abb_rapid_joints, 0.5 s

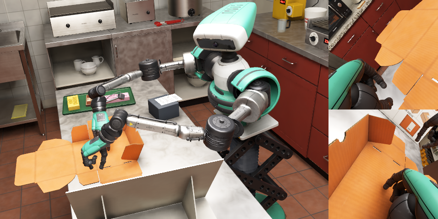R joints 93 21 -80 58 109 -68 -53, 621 -27 17, 1 1 -100, 11 99 1, 44, tips 14 6 124, 14 88 125, 6 44 73, -10 41 65, -21 39 58. L joints 95 40 -74 68 76 -63 8, 699 215 84, 3 1 -100, -94 34 -2, 10, tips 15 -29 125, 15 -65 125, 6 -44 74, -10 -40 66, -21 -39 59. Torso joints 199. Base. Camera 749 1283 842, -25 -85 -47, -95 32 -6
T_ROB_R: MoveAbsJ [92.8,21.4,-80.1,57.7,109.4,-67.8,-53.2], vmax, fine, tool0;
T_ROB_R: g_MoveTo 44.4;
T_ROB_R: Set_thumb [14.2,6.4,123.8];
T_ROB_R: Set_index [14.4,88.0,125.5];
T_ROB_R: Set_middle [6.4,43.6,72.8];
T_ROB_R: Set_ring [-9.8,40.7,64.6];
T_ROB_R: Set_little [-21.0,38.9,58.4];
T_ROB_L: MoveAbsJ [95.1,39.7,-73.7,68.4,75.6,-62.8,7.9], vmax, fine, tool0;
T_ROB_L: g_MoveTo 10.2;
T_ROB_L: Set_thumb [15.1,-28.8,124.6];
T_ROB_L: Set_index [15.4,-64.5,125.1];
T_ROB_L: Set_middle [6.3,-43.6,74.4];
T_ROB_L: Set_ring [-9.9,-40.0,65.9];
T_ROB_L: Set_little [-21.4,-39.0,59.4];
Set_torso [199.5];
Set_base [0.0,0.0,0.0];

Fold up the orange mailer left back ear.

T_ROB_R: MoveAbsJ [91.4,21.0,-80.5,56.5,109.3,-67.3,-54.6], vmax, fine, tool0;
T_ROB_R: g_MoveTo 47.7;
T_ROB_R: Set_thumb [15.3,3.5,124.1];
T_ROB_R: Set_index [14.7,89.9,125.6];
T_ROB_R: Set_middle [6.4,43.6,72.9];
T_ROB_R: Set_ring [-9.9,40.8,64.0];
T_ROB_R: Set_little [-20.6,38.9,58.5];
T_ROB_L: MoveAbsJ [97.4,23.8,-77.1,42.7,71.5,-68.2,9.4], vmax, fine, tool0;
T_ROB_L: Set_index [15.5,-64.3,125.2];
T_ROB_L: Set_middle [6.4,-43.5,74.7];
T_ROB_L: Set_ring [-10.0,-40.0,65.9];
T_ROB_L: Set_little [-21.9,-39.0,59.5];
Set_torso [198.5];
Set_base [-0.1,0.0,0.0];
